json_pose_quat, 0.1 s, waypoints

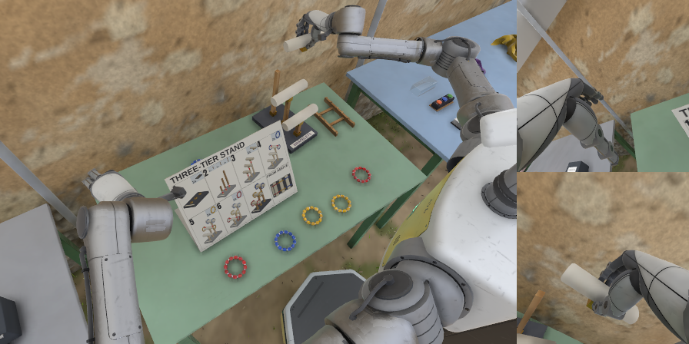R 738 -456 361, 32 -10 -94, 89 -29 34, 34, tips 14 23 134, 25 73 135, 6 74 135, -11 74 131. L 681 380 377, 37 0 -93, -93 0 -37, 104, tips 9 10 133, 25 -112 135, 6 -113 135, -11 -113 131. Base. Camera 217 466 1038, 33 -45 -83, -77 -64 4
{"right": {"position": [0.738, -0.456, 0.361], "rotation": [0.137, 0.797, 0.579, 0.104], "gripper": 0.034, "thumb": [0.014, 0.023, 0.134], "index": [0.025, 0.073, 0.135], "middle": [0.006, 0.074, 0.135], "ring": [-0.011, 0.074, 0.131]}, "left": {"position": [0.681, 0.380, 0.377], "rotation": [0.135, -0.694, 0.695, -0.134], "gripper": 0.104, "thumb": [0.009, 0.010, 0.133], "index": [0.025, -0.112, 0.135], "middle": [0.006, -0.113, 0.135], "ring": [-0.011, -0.113, 0.131]}, "base": [0.000, 0.000, 0.000]}

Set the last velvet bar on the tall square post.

{"right": {"position": [0.745, -0.417, 0.379], "rotation": [0.120, 0.777, 0.612, 0.080], "gripper": 0.019, "thumb": [0.016, 0.046, 0.129], "index": [0.024, 0.060, 0.132], "middle": [0.007, 0.070, 0.134], "ring": [-0.011, 0.071, 0.131]}, "left": {"position": [0.681, 0.379, 0.377], "rotation": [0.133, -0.695, 0.694, -0.136]}}
